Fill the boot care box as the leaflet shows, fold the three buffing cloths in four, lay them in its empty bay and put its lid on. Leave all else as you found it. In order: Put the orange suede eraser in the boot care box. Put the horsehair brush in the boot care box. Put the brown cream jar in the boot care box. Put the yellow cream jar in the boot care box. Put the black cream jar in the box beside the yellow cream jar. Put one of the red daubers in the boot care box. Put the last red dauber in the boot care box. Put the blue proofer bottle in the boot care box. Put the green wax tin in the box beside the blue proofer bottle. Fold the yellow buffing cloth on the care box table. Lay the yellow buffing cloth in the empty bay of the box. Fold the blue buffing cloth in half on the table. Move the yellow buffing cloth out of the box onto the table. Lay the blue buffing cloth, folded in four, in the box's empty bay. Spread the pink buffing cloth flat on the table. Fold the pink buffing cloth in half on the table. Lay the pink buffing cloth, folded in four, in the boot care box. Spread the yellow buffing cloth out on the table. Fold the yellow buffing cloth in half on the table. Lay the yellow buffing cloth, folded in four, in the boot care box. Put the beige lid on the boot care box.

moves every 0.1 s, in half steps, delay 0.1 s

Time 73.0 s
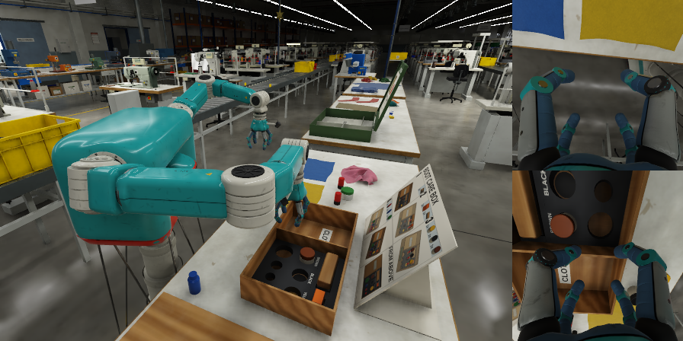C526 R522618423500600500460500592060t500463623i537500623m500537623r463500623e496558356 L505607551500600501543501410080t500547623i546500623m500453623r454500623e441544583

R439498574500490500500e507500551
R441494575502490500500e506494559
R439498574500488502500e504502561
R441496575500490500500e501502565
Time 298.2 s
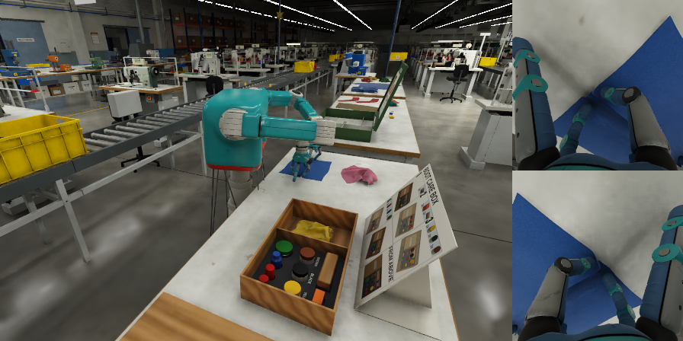C526 R557650553500600500411500546018t500487623i596500609m500518623r406500611e561572486 L583649606500600500589500455018t500513623i592500612m500482623r405500610e562576673

Rt500504500m500496500 Lt500496500m500504500
Rt500504500m500496500 Lt500496500m500504500
Rt500504500m500496500 Lt500496500m500504500
Rt500504500m500496500 Lt500496500m500504500
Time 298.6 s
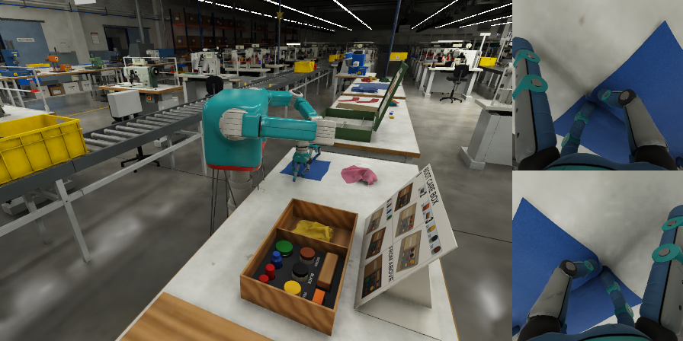C526 R557650553500600500411500546009t500492623i596500609m500514623r406500611e561572486 L583649606500600500589500455009t500508623i592500612m500486623r405500610e562576673

Rt500504500m500496500 Lt500496500m500504500
Rt500504500m500496500 Lt500496501m500504501
Rt500505500m500495500 Lt500496500m500504500
Rt500505500m500495500 Lt500495500m500505500
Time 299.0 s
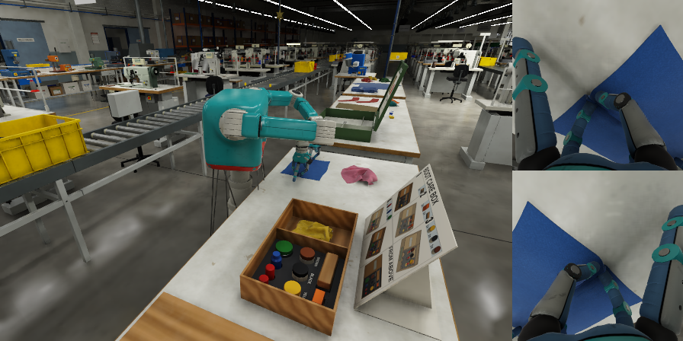C526 R557649553500600500411500546002t500495624i596500609m500511623r406500611e561571486 L583649606500600500589500455002t500505624i593500612m500489624r405500610e562575673

Rt500501499m500496499 Lt500498499m500503499
Rt500507496m500491496r498500498 Lt500493496i503500497m500510495r500500499
Rt500512493i497500502m500484491r501500501 Lt500488493i501500500m500517491r502500502
Rt500516491i494500505m500480488r504500503 Lt500485491i497500502m500520488r505500504
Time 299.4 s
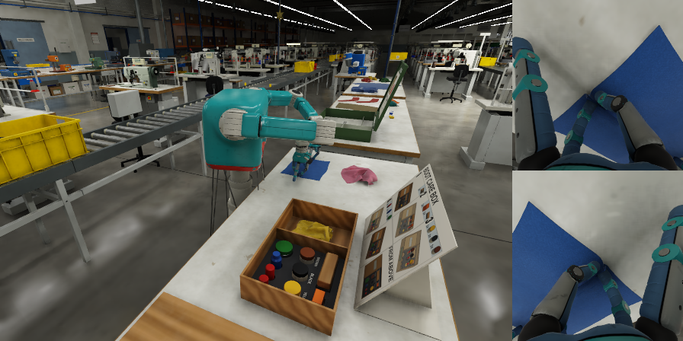C526 R557649554500600500411500545001t500495624i596500609m500510624r406500611e561571486 L583649606500600500589500455001t500504624i592500612m500489624r406500610e562575673

Ri493500506r506500504 Li495500504r506500504
Ri495500504r506500504 Li495500504r506500504
Ri496500503r506500504 Li494500504r506500504
Rr506500504 Li496500503r506500504
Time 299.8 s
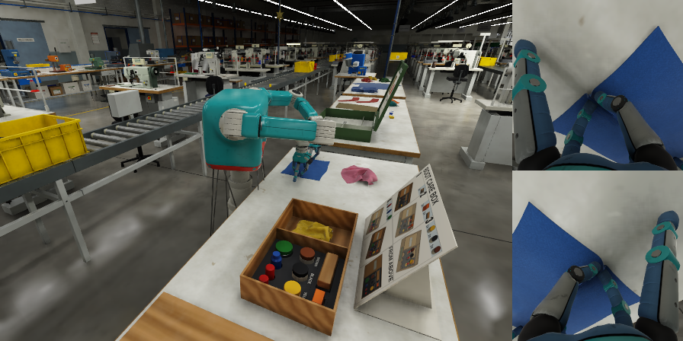C526 R557649553500600500411500546000t500496624i588500615m500510624r412500615e561571486 L583649606500600500589500455001t500504624i588500615m500490624r411500614e562575673

hold
Ri498500501r506500503 Li497500502
R498498500r506500503 L498500502i499500501r506500504
R498494500r506500503 L498494502
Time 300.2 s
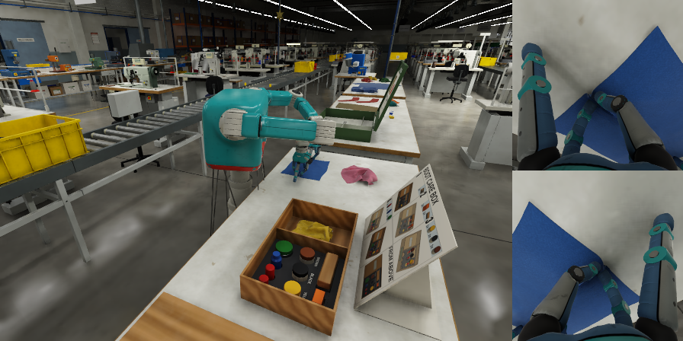C526 R557649554501600500411500545000t500496624i585500617m500510624r415500617e561571486 L583649606500600499589500455001t500504624i585500617m500490624r412500615e562575673

R498486498i498500501r506500503 L500486502
R498478498i496500502r506500503 L500478502r506500503
R498470500e502474500 L498470500r505500503
R500464500i496500502r504500502e501472496 L498462500r504500502e501474504
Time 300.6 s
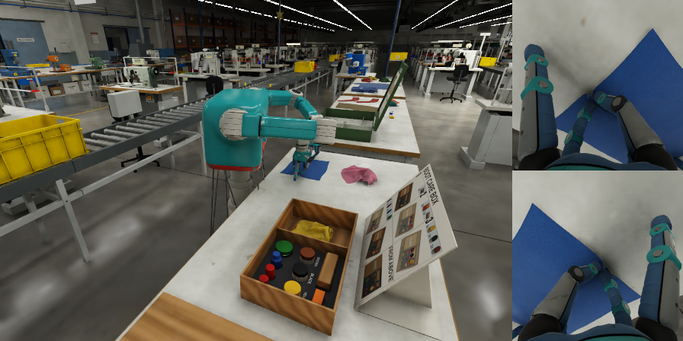C526 R557647553500600500411500545000t500496624i583500619m500510624r421500620e561570485 L583646606500600500589500455000t500503624i584500618m500490624r417500619e562574673

R500460500i496500502 L498460502r505500502
R498458500i496500502 L500458500r503500501
R498458498 L501458496r503500501
R501458496i497500501 L501458496r502500501
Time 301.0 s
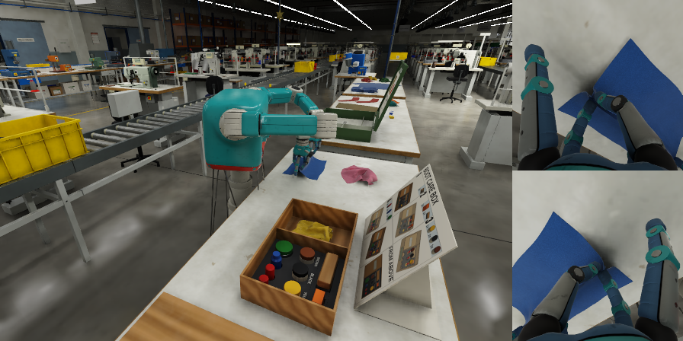C526 R557639553500600500411500546000t500496624i578500621m500510624r424500621e561564485 L583639606500600500589500455000t500503624i584500618m500490624r423500621e562569674

R503460492 L503460492
R506458489 L504458488
R506458485 L506458485
R509456481 L509456481
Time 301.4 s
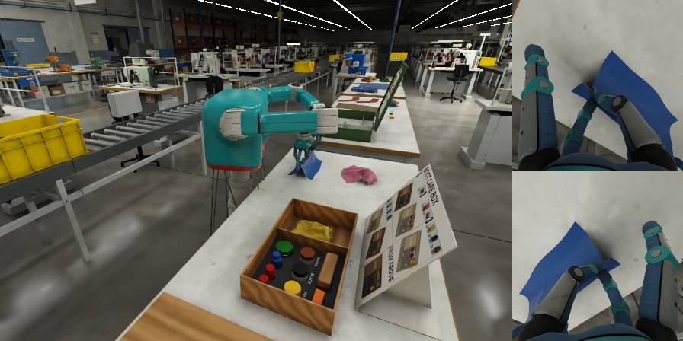C526 R558631552500600500411500546000t500496624i575500622m500510624r424500622e561559482 L584630605500600500589500455000t500503624i584500618m500490624r424500622e562565673

R511458475 L511458477
R512462471 L514462472
R515468468 L515466468
R517472464 L515472464
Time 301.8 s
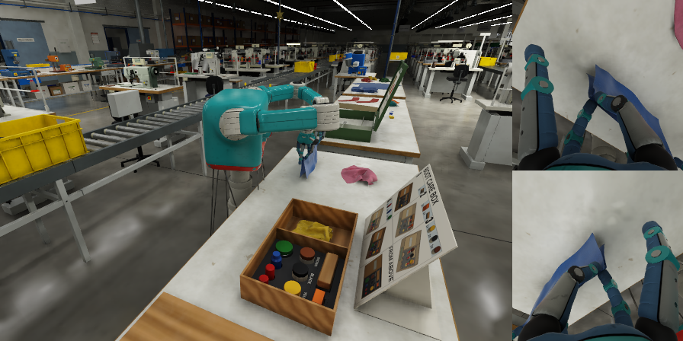C526 R561621546500600500411500546000t500496624i575500622m500510624r424500622e559553474 L587621599500600500589500455000t500503624i584500618m500490624r425500622e566561667

R519476462 L519478462
R520484460e489486464 L520484460
R520490458 L520488458
R520492456 L520492458
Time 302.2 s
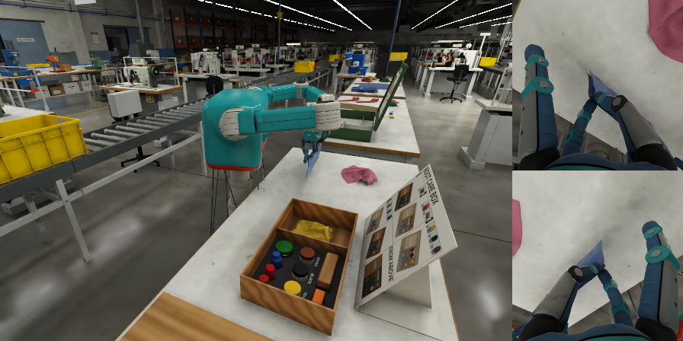C526 R565618539500600500411500546000t500496624i575500622m500510624r424500622e557551468 L591617591500600500589500455000t500503624i584500618m500490624r425500622e570561661

R520494456 L520494458
R520496456 L520496456
R520496458 L520496458
R518496458 L518496458
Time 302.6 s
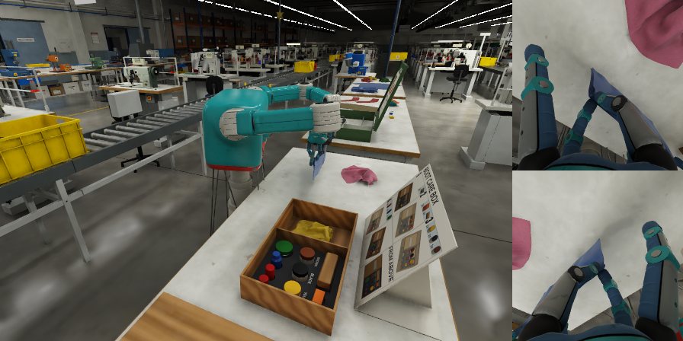C526 R570617528500600500411500546000t500496624i575500622m500510624r424500622e554551458 L596616581500600500589500455000t500503624i584500618m500490624r425500622e575561649

R517496462 L518496460
R517496464 L515496464
R514496470 L512494471
R510496475 L511494477
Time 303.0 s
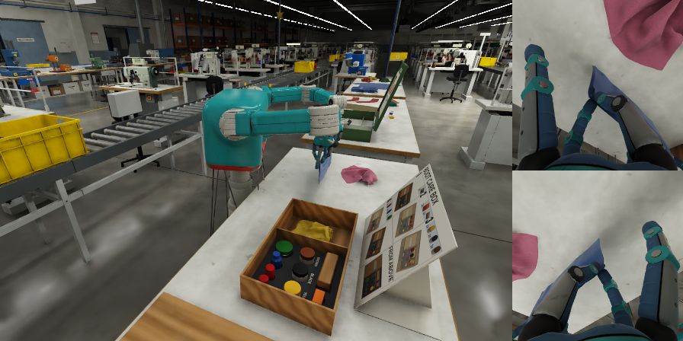C526 R574616521500600500411500546000t500496624i575500622m500510624r424500622e551551453 L600616573500600500589500455000t500503624i584500618m500490624r425500622e576561642

R507496481 L508496483
R504496486 L504498486
R503498492 L503496492
R500498498
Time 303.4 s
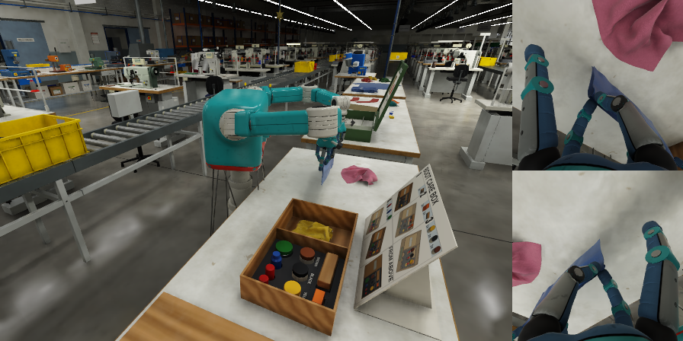C526 R576616516500600500411500546000t500496624i575500622m500510624r424500622e550551450 L602616569500600500589500455000t500503624i584500618m500490624r425500622e577561637

hold
hold
hold
L498498500
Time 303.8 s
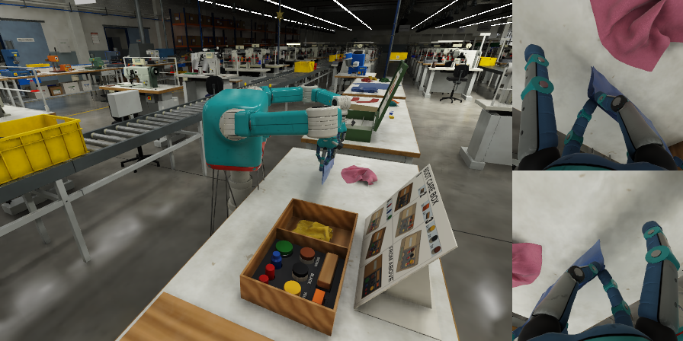C526 R576616516500600500411500546000t500496624i575500622m500510624r424500622e550552450 L602615569500600500589500455000t500503624i584500618m500490624r425500622e577561637

hold
R496500501 L496500501
R494504501500498500500 L494504501
R492508503 L494510503
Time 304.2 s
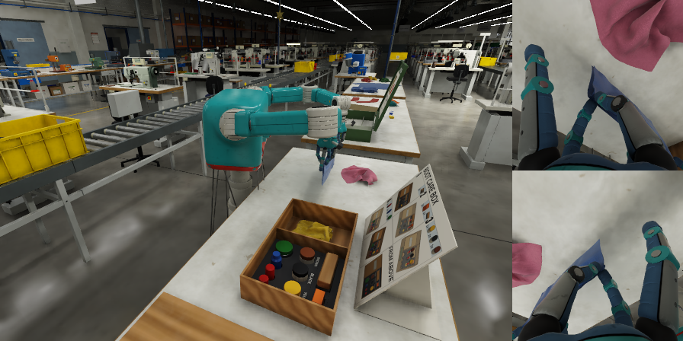C526 R576616516500600500411500546000t500496624i575500622m500510624r424500622e550552450 L602616569500600500589500455000t500503624i584500618m500490624r425500622e577561637

R489512505 L491514505
R487518506 L487518506
R483520508 L485520508498500498500
R478520511499500494500e505502509 L481522509497498494500
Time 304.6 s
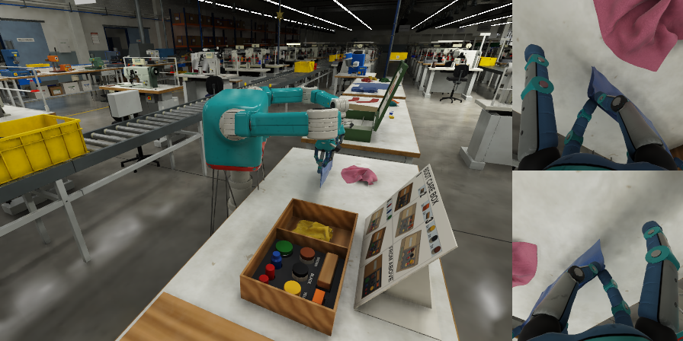C526 R574620517500600500411500545000t500496624i575500622m500510624r424500622e550553450 L600619569500600500589500455000t500503624i584500618m500490624r425500622e577563638

R474522515496500487500 L474522513493500489500
R470520516492500485500 L470520514492500485500
R468520514492500485500 L470520516492500485500
R470520514492500485500 L470520514492500485500
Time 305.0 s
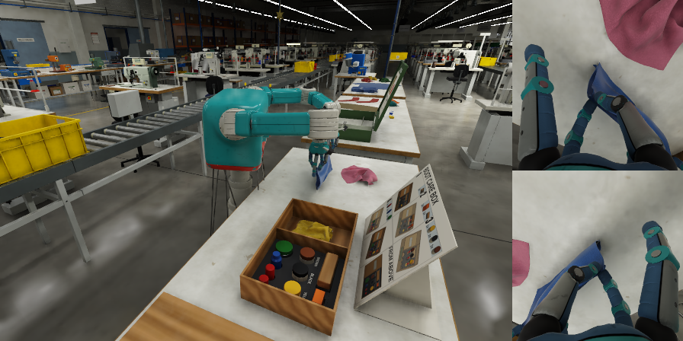C526 R568625520508600496411509545000t500496624i575500622m500510624r424500622e552554454 L595625572509599495589490455000t500503624i584500618m500490624r425500622e575566647

R470522514494500485500 L468522514494500485500e489508533
R470520516494500485500 L470522514494500487500e490508527
R470522514492500485500 L470522514492500487500e490510527
R472524514492500485500 L472524514492500485500e490516529
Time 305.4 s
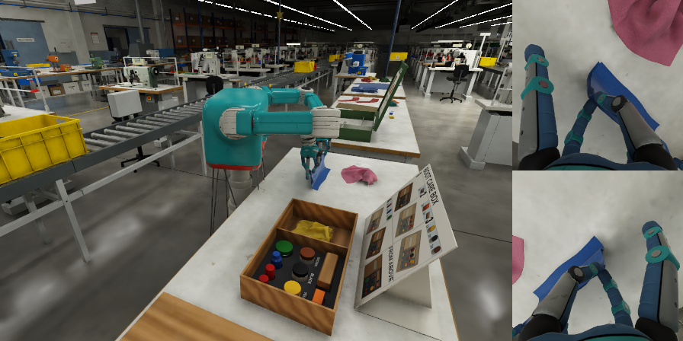C526 R563630522518598491412520544000t500496624i575500622m500509624r425500622e555555458 L590629575518598491587479456000t500504624i584500618m500490624r425500622e573568652

R472524512492500485500 L474524513494500485500e491520523
R472524512494500485500 L472524512494500485500
R472526514494500485500 L472524512492500485500
R472526514492500487500 L474526513492500485500
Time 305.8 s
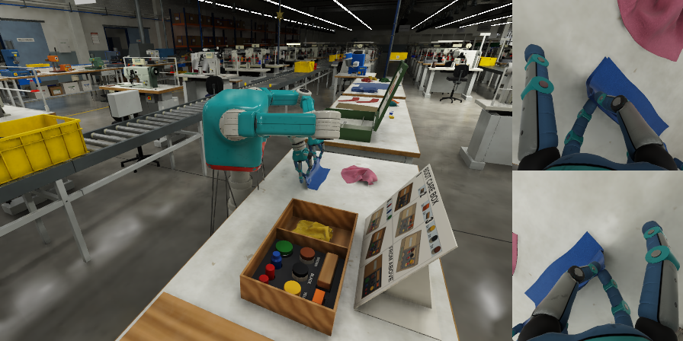C526 R557636525531594486416534542000t500496624i575500622m500509624r425500622e559561470 L583636578530594485584466458000t500504624i584500618m500490624r425500622e571573658

R474526513492500487500 L474526513494500487500
R476524511494500487500 L476524511494500487500
R479522509495502489500 L479522509493500489500
R483520508495502491500 L483520508495500491500
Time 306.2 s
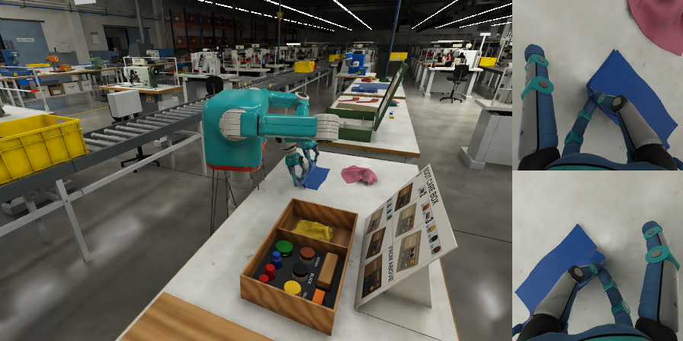C526 R552642528540590480420544540000t500496625i575500622m500509624r425500622e561567480 L578642580540590479580455460000t500504624i584500618m500490624r425500622e568580662

R485516506495500491500 L487516508497500492500
R487512504 L489512505499500494500
R491508505499500496500 L492506503499500496500
L494502501
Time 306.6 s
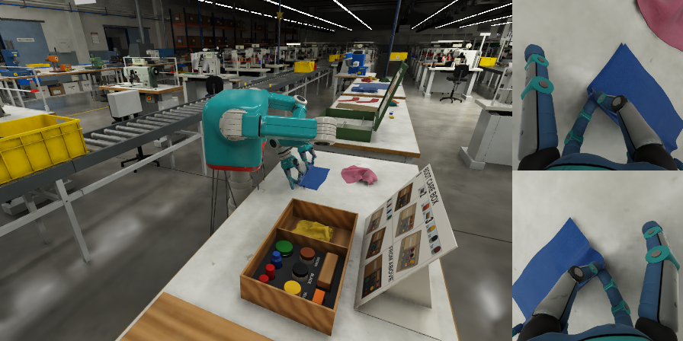C526 R549646529544587478422549539000t500496625i575500622m500509624r425500622e561571485 L576645582544587478578450461000t500504624i584500618m500490624r425500622e566584663

L496500501
R498498500
hold
hold
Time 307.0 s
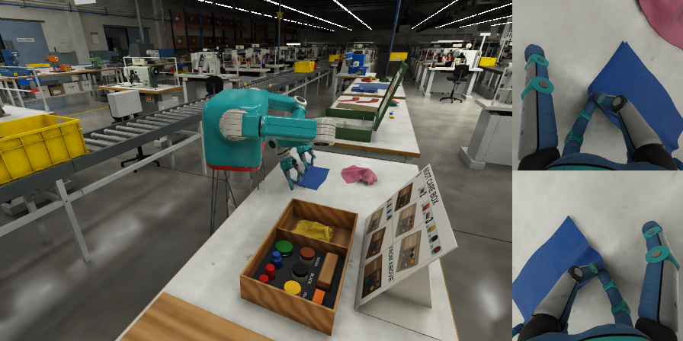C526 R549646529545587478423550539000t500496625i575500622m500509624r425500622e561571486 L576646582545587477577450461000t500504624i584500618m500490624r425500622e566584664

hold
R498496500t500512493i503500499m500484491r498500499 L498496502t500489493i502500498m500516491r497500499
Rt500499497i510500495m500496496r489500494 L498494502t500502497i507500495m500504496r489500494
Rt500486499i518500489m500509499r486500492 L498492502t500515500m500492499r485500491
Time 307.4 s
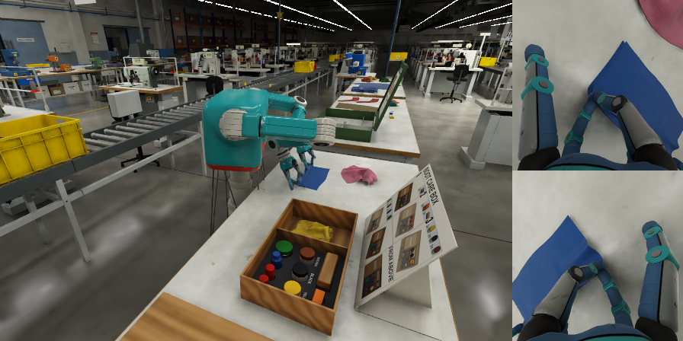C526 R549646529545587478423550539000t500496625i577500621m500509624r424500621e561571486 L576646582545587477577450461000t500504624i584500618m500490624r423500621e566584664

Rt500483499m500513500r484500490 L498492502t500517500i512500490m500488500r486500491
Rt500484499i511500492m500514501r488500491 L496494501t500516500i508500493m500486501r488500491
Rt500492500i507500495m500508501 L496494501t500507500i506500495m500492501r492500494
Rt500498500r495500496 L496492501i506500495
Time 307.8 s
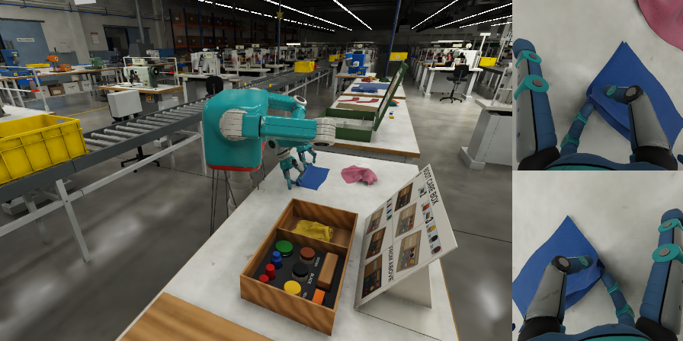C526 R549646529545587478423550539028t500479623i593500611m500520623r407500611e561571486 L575645582545587477577450461028t500521623i592500613m500480623r407500611e566584664

Rr498500498
Rr499500499 L496492499i502500498
hold
Ri502500498 L498494500
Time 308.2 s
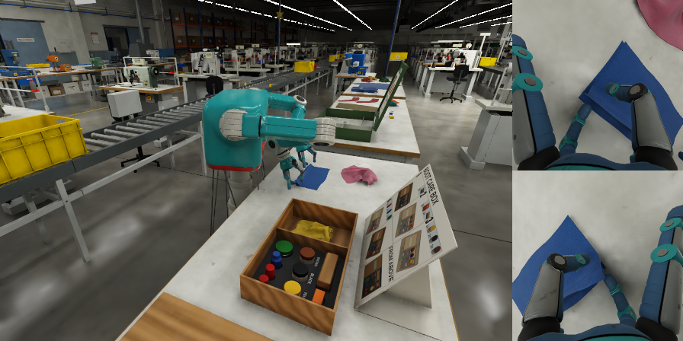C526 R549646529545587478423550539030t500478623i595500610m500521623r404500609e561571486 L575644582545587477577450461030t500522624i596500609m500478623r404500609e566583664

hold
hold
hold
Rt500492500m500509500 L498494502t500505500m500495500
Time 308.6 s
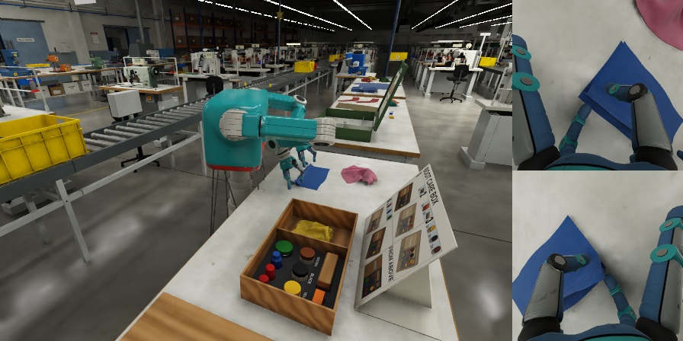C526 R549646529545587478423550539030t500478623i595500610m500521623r404500608e561571486 L575643582545587477577450461030t500522624i596500609m500478623r404500609e566583664

Rt500489500m500511500 L498492502
hold
L498496500
hold
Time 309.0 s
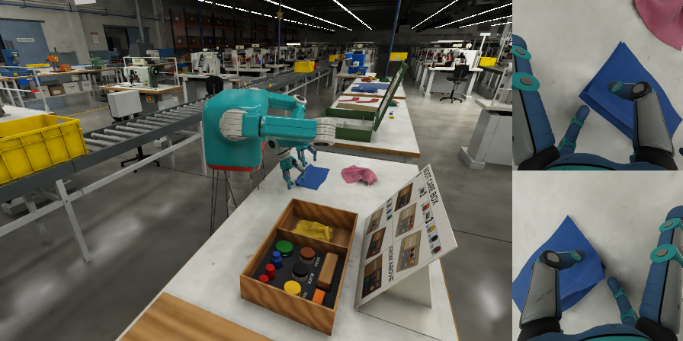C526 R549646529545587478423550539048t500469623i595500610m500530623r404500608e561571486 L575643583545587477577450461039t500526624i596500609m500474623r404500609e566583664

Rm500503500
R498496500
R500494500502500502500 L498496500
R500490500503500506500 L500494500
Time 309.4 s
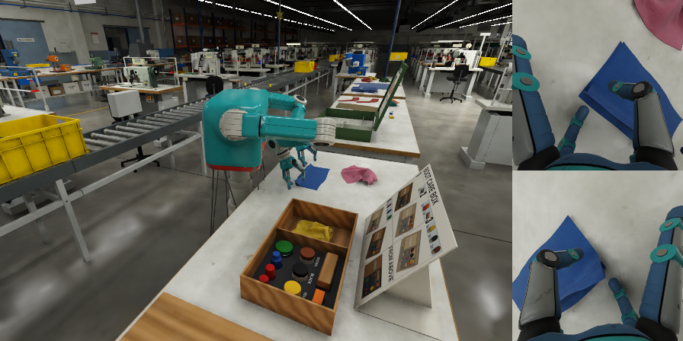C526 R549646529545587478422550539052t500467623i595500610m500532623r404500608e561571485 L574643582545587477577450461040t500527624i596500609m500473623r404500609e566582664

R502484498505500511500 L500492500502500502500
R502478498506500515500m500499500 L500490500503500505500
R505476497510502517500 L500486498503500506500
R505474497511502520500 L500486498503500506500e507480495
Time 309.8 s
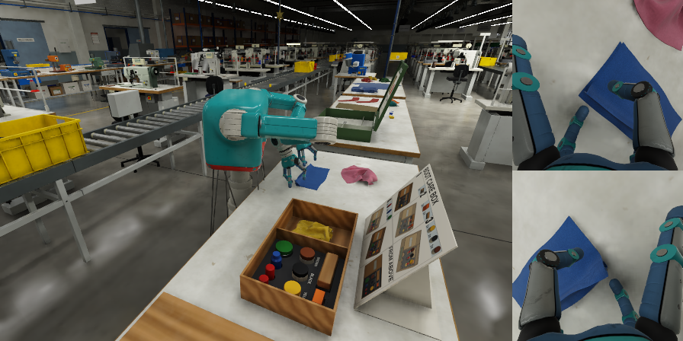C526 R549643529536591482418541541053t500467623i595500610m500533623r404500608e560567478 L575641582543588479578452460040t500527624i596500609m500473623r404500609e567580664

R506470497511504522500 L500484500503500508500e506474497
R508468499513506524500 L502482500505500509500
R510470503513512522500 L502480500507500511500
R511474508512518518500 L502478498507500511500
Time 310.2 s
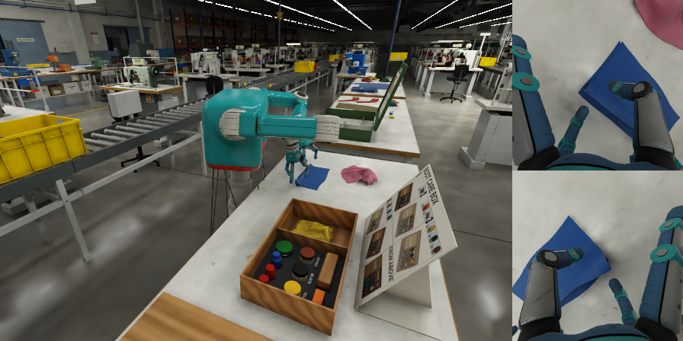C526 R551637529520597490415522548052t500467623i595500610m500532623r404500608e558563467 L575638582537591481581459459040t500527624i596500609m500473623r404500609e568575662

R512478512511526512500 L506480501506500513500
R512480514509530509500 L507478505506500513500
R512484514507532507500 L515474510506500513500
R514484514505532507500 L522472515506500513500
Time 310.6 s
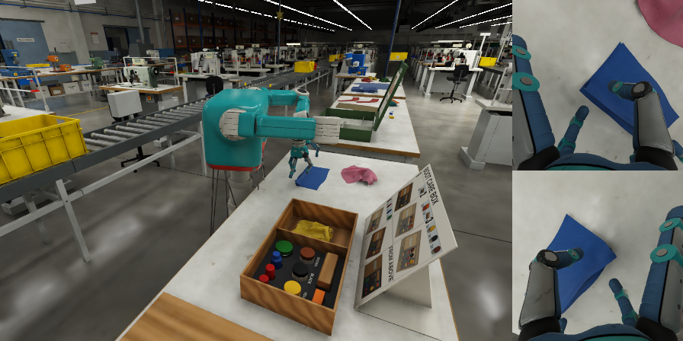C526 R553633532509599494425511565052t500467623i595500610m500532623r404500608e558563465 L576634583528595486585469457040t500527624i596500609m500473623r404500609e569570662

R516484516505532507500 L530470520506500513500
R516484516507532507500 L533472523506500513500
R514488516507532507500 L533474523506500513500
R514490516507532507500 L533474523506500513500
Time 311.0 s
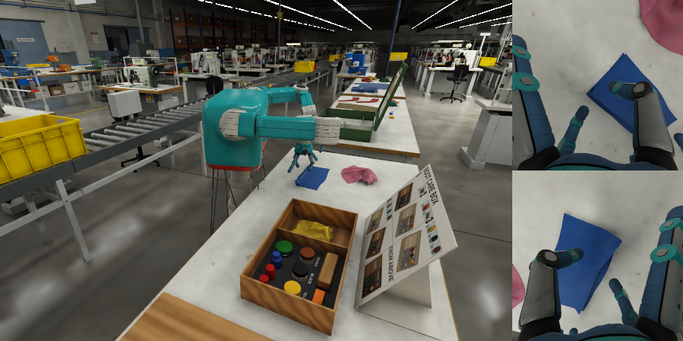C526 R557630535504600497440505580052t500467623i595500610m500532623r404500608e558563466 L582629587519598490587478456040t500527624i596500609m500473623r404500609e568565664

R514492518505532505500 L531474524506500513500
R514494518502534500500 L531474524506500513500
R514498516500534500500 L533474525508500513500
R514498516500534500500 L535474523508500513500
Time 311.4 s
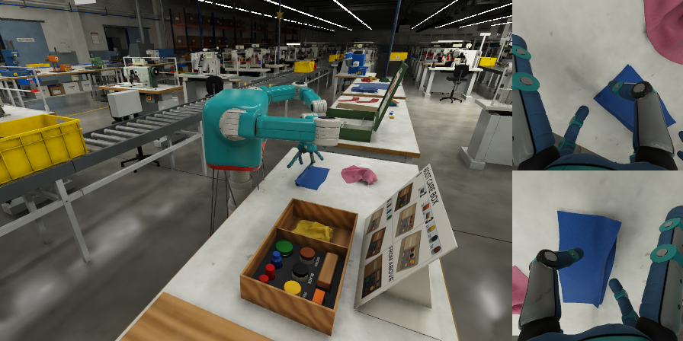C526 R560629539500600500465500593052t500467623i595500610m500532623r404500608e558565468 L590624593508600495589491455040t500527624i596500609m500473623r404500609e568561665

R514500518500534500500 L536476519507500511500
R516502518500532500500 L536478517503500508500
R516502518500532500500e504500517 L539482513501500504500
R514502518500534500500e504496517 L539484507
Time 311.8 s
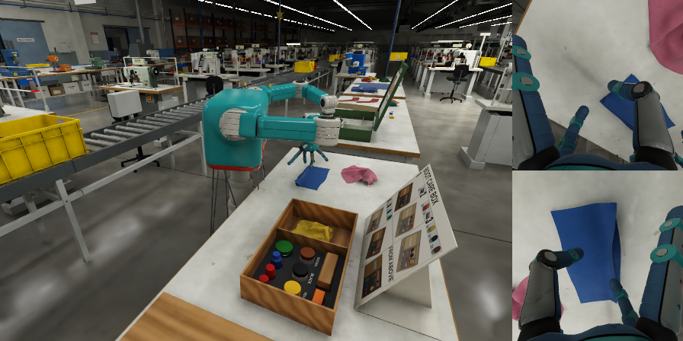C526 R564630543500600500489500599052t500467623i595500610m500532623r404500608e559565472 L598619597500600499589499455040t500527624i596500609m500473623r404500609e568559663

R514502518500534498500e503502519 L536486505
R514502518500532498500 L534486505
R514502516500532500500 L530488504
R514502516500534500500 L526490504
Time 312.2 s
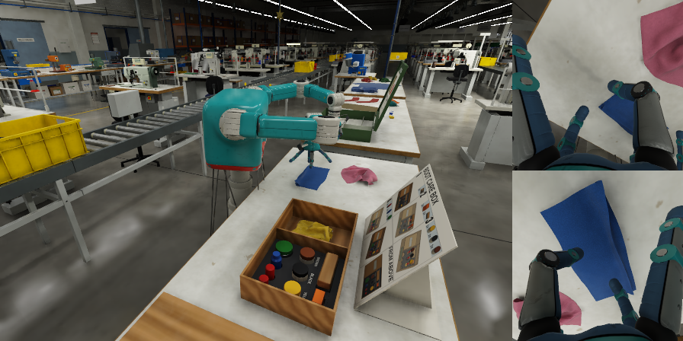C526 R568631547500600500514500599052t500467623i595500610m500532623r404500608e560566477 L607617598500600499589500455040t500527624i596500609m500473623r404500609e570558661

R514502516500532500500 L522490503
R512502516500528500500 L520490503
R508500513500524500500 L516492504
R507500511502520500500 L512492502
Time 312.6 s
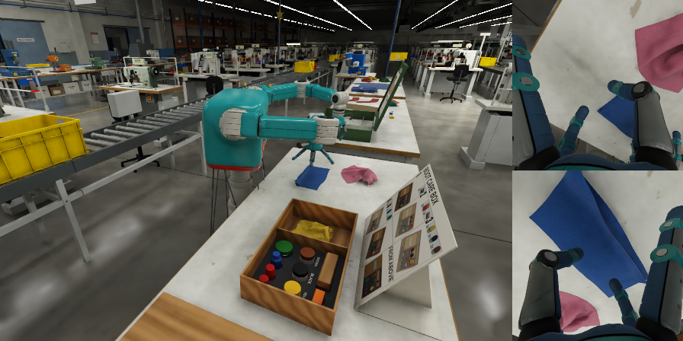C526 R570632550500600499534501594052t500467623i595500610m500532623r404500608e560567479 L611615598500600499589500455040t500527624i596500609m500473623r404500609e570558659

R505498509502514500500 L508494501
R503498505500508500500 L506496501
L502496500
hold
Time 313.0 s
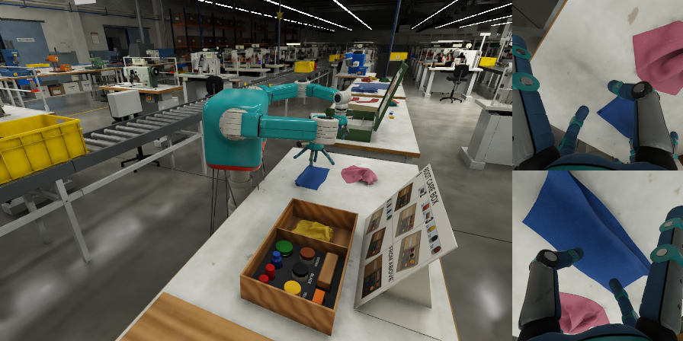C526 R572632551500600500545500589052t500467623i595500610m500532623r404500608e561568481 L614615599500600499589500455040t500527624i596500609m500473623r404500609e571558658

R498498500500500498500
hold
hold
R499490494t500505500m500496500
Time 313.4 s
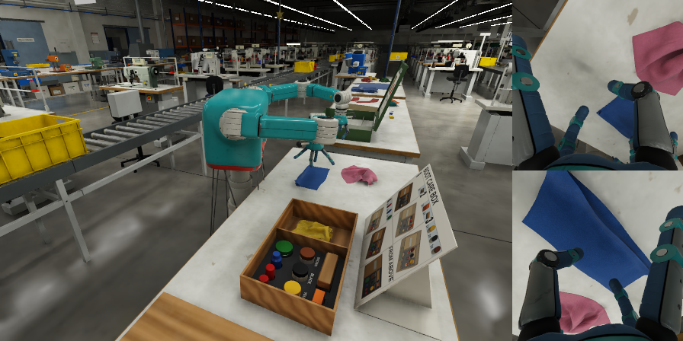C526 R572632551500600500545500589052t500467623i595500610m500532623r404500608e561568481 L614615599500600499589499455040t500527624i596500609m500473623r404500609e571558658

R498480488500498500500t500511500m500489500
R497470479500496500500t500504499i501500499m500495499r500500501
R496460469500494500500t500503500m500498500
R496448457500494500500t500501500m500499500
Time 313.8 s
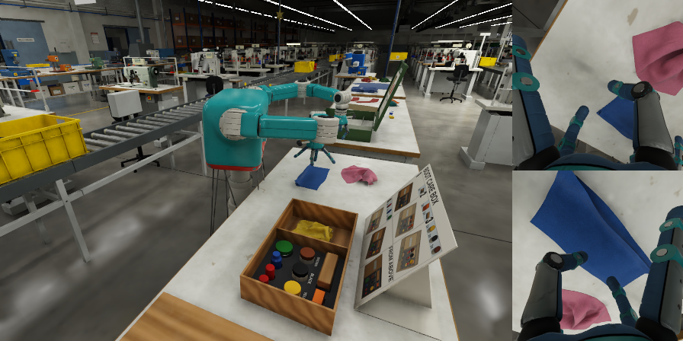C526 R572629549500600500544500590038t500475623i595500610m500526623r404500608e560566478 L614615599500600499589499455040t500527624i596500609m500473623r404500609e571558658

R493440447500492500500t500507498i501500499m500493498r502500502
R491444436500490500500t500503500i502500498m500498500r500500499e484462437
R490452424500488500500t500502500m500498500r500500499
R487466415500488500500t500504499i501500499m500494498r502500501
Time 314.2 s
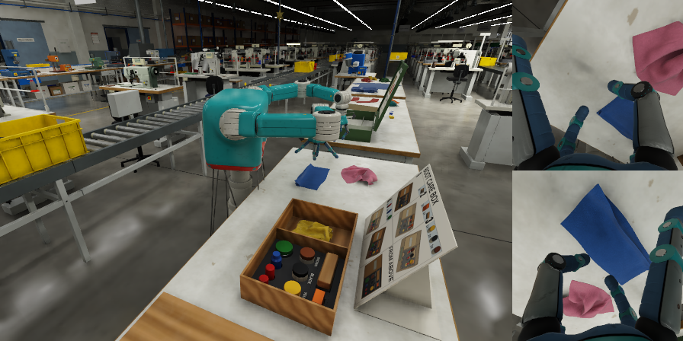C526 R570616536500600500537500593031t500478622i594500611m500523622r405500609e556557462 L614615599500600499589499455040t500527624i596500609m500473623r404500609e571558658

R486478409498488500500t500501500i502500498m500499500r499500499
R486490409498488500500t500505498i501500499m500493498r499500500
R484496409500488502500t500499500i503500497m500501501
R485496407500488502500t500504499i502500498m500495499r502500502
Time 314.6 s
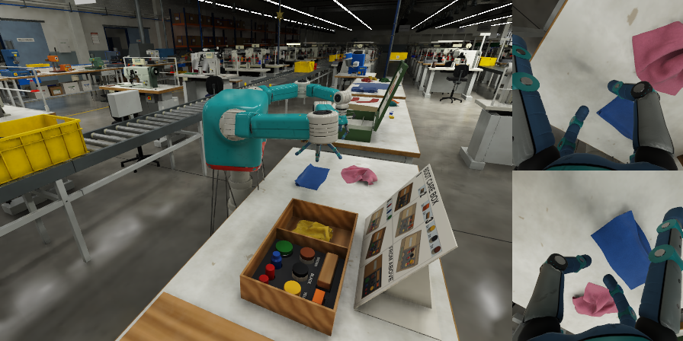C526 R568613518501600500530500595026t500480622i593500611m500520621r404500609e550556449 L614615599500600499589499455040t500527624i596500609m500473623r404500609e571558658

R485494407498488500500t500497502i503500497m500503502r501500500
R484494409498488500500m500503502e435484432
R485494407500488500500
R485496407500488500500r499500499
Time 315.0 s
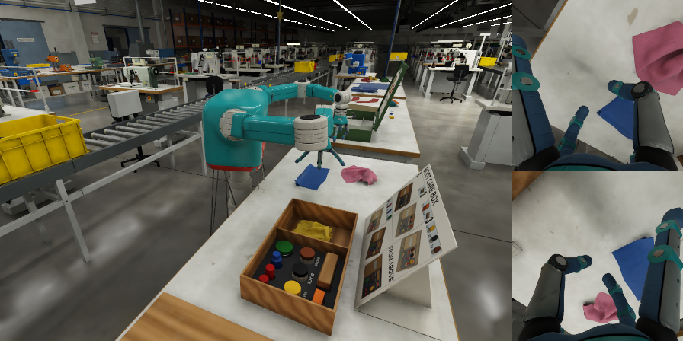C526 R565612496500600500520500598027t500479623i592500612m500520623r405500609e532554429 L614615599500600499589499455040t500527624i596500609m500473623r404500609e571558658

R485496407498488500500r499500500
R484496409498488500500r499500500
R485494407500488500500
R485494407500488500500
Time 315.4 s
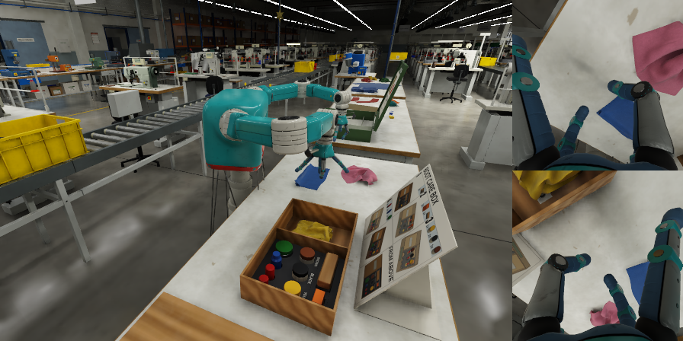C526 R561612476500600500511500599029t500479623i592500612m500521623r403500608e514552418 L614615599500600499589499455040t500527624i596500609m500473623r404500609e571558658

R484496409500488500500
R486498413498488500500
R487500421498488500500
R489504436500490500500
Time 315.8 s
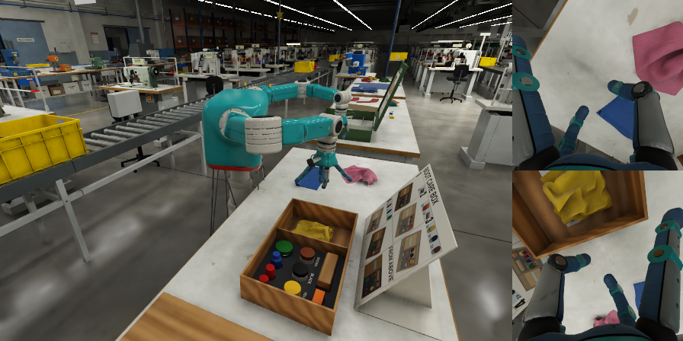C526 R559611459500600500503500600029t500479623i592500612m500521623r404500608e502550414 L614615599500600499589499455040t500527624i596500609m500473623r404500609e571558658

R489510448500494500500
R492514456500496500500
R491518460
R491522464498498500500
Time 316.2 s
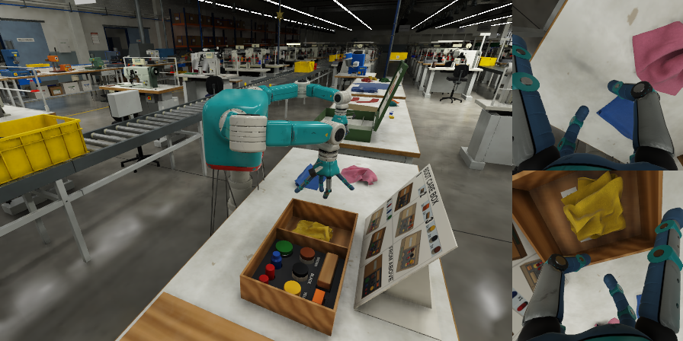C526 R556614445500600501497499600029t500479623i592500612m500521623r404500608e492548412 L614615599500600499589499455040t500527624i596500609m500473623r404500609e571558658

R492526467498498500500
R492526471500496500500
R492526471
R493520477
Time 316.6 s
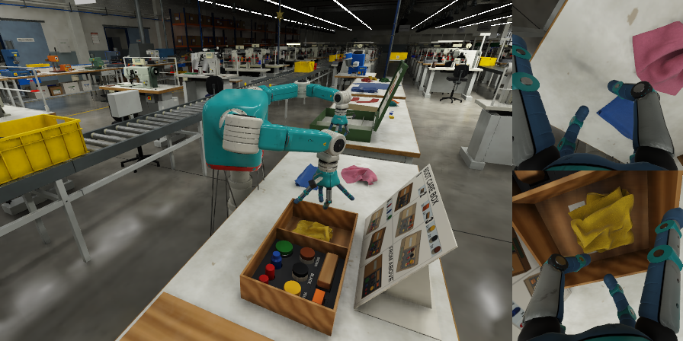C526 R555620438500600500495500600029t500479623i592500612m500521623r404500608e490549412 L614615599500600499589499455040t500527624i596500609m500473623r404500609e571558658

R494514483
hold
hold
hold
